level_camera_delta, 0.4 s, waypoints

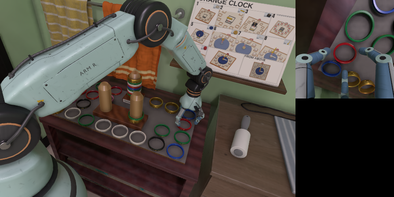R 229 598 626, 0 100 0, -95 0 32, 81, tips 0 -49 146, 42 24 147, -42 24 147. Base. Camera 1411, 5 62 79, 100 -8 0

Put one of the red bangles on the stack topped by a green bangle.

R499515501500500500492t500504500i495497499m505497500
